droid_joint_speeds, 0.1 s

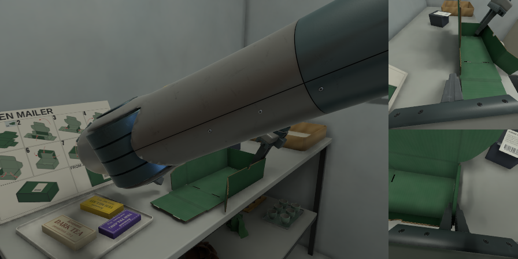R joints 79 49 -114 117 38 -61 89, 596 -259 795, 44 1 -90, -2 -100 -2, 9. L joints 61 23 -71 50 115 -64 -72, 743 77 811, -1 -75 -66, -98 -11 14, 0. Torso joints 734. Base. Camera 160 586 1161, 63 -74 -24, -76 -65 1

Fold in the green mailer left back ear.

[0.00, 0.00, 0.00, 0.00, 0.00, 0.00, 0.00, 0.96, 0.26, -0.15, -0.31, 0.01, -0.32, 0.00, 0.88, 1.00, 0.000, 0.000, 0.000, 0.00]
